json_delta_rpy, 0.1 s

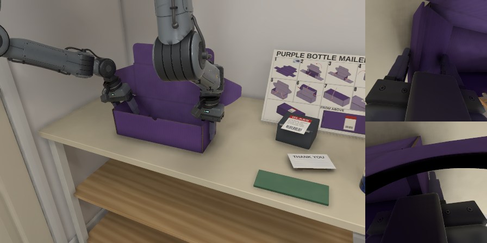R 308 -235 36, 1 0 -100, 5 -100 0, 15. L 288 100 71, 26 -22 -94, 4 -97 24, 62. Base. Camera -510 -564 567, 78 41 -47, 45 -89 -3

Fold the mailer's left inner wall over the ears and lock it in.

{"right": {"grip": 0.15}, "left": {"position": {"x": -0.1, "y": 4.7, "z": -5.1}, "rotation": {"roll": 0.0, "pitch": 1.6, "yaw": -0.5}, "grip": 0.57}}
